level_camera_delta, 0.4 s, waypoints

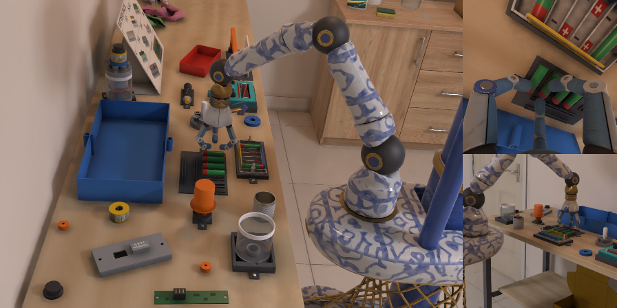R 39 950 1446, -1 100 -1, 4 -1 -100, 30, tips 0 -23 133, 20 12 132, -20 11 132. Base. Camera 994, 5 56 83, 100 -9 0

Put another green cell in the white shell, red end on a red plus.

R495512503501500501501t500501500i501500501m500500500 B500500500
